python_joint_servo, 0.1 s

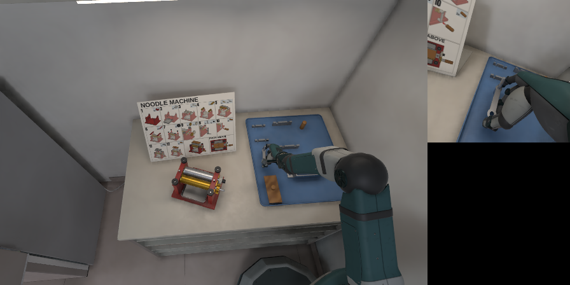R joints 26 47 108 -16 28, 605 -231 41, 22 20 -95, 67 -74 0, 43, tips 15 9 125, 24 99 125, 4 35 119. Torso joints 657. Base. Camera 321 265 1012, 43 -30 -85, -57 -82 0
arm.servo_j([0.451, 0.829, 1.884, -0.277, 0.483])
arm.gripper.move(0.043)
arm.move_thumb(0.015, 0.009, 0.125)
arm.move_index(0.024, 0.099, 0.125)
arm.move_middle(0.004, 0.035, 0.119)
torso.move(0.657)
base.move(0.000, 0.000, 0.000)

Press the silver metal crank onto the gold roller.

arm.servo_j([0.448, 0.792, 1.926, -0.308, 0.556])
arm.gripper.move(0.029)
arm.move_thumb(0.018, 0.035, 0.121)
arm.move_index(0.022, 0.074, 0.126)
arm.move_middle(0.004, 0.035, 0.118)
